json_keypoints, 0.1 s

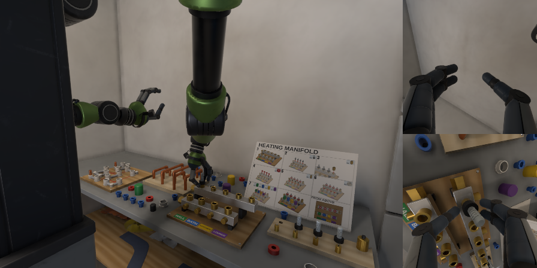R 542 113 117, 31 -4 -95, 94 -14 32, 36, tips 0 -27 145, 12 26 147, -12 26 146. L 394 222 479, 88 0 47, 47 0 -88, 44, tips 0 31 145, 12 -30 147, -12 -30 147. Base. Camera -195 -395 481, 81 56 -17, 57 -82 0
{"right": {"points": [504.3, 118.1, 230.5, 515.9, 117.2, 107.9, 568.0, 109.3, 125.5], "thumb": [0.0, -26.7, 145.1], "index": [11.5, 25.9, 146.5], "middle": [-11.5, 26.0, 146.4]}, "left": {"points": [288.2, 222.4, 423.1, 409.4, 222.3, 450.5, 379.4, 222.4, 507.5], "thumb": [0.0, 31.5, 145.4], "index": [11.5, -30.0, 146.7], "middle": [-11.5, -30.0, 146.7]}, "base": [0.0, 0.0, 0.000]}

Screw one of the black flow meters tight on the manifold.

{"right": {"points": [509.4, 92.1, 230.9, 518.3, 97.6, 108.1, 564.0, 125.1, 125.5], "thumb": [0.0, -26.8, 145.1], "index": [11.5, 26.0, 146.5], "middle": [-11.5, 26.3, 146.4]}, "left": {"points": [288.0, 222.4, 423.1, 409.2, 222.4, 450.6, 379.1, 222.4, 507.6], "thumb": [0.0, 31.7, 145.4], "index": [11.5, -30.3, 146.8], "middle": [-11.5, -30.3, 146.8]}, "base": [0.1, 0.1, 0.000]}
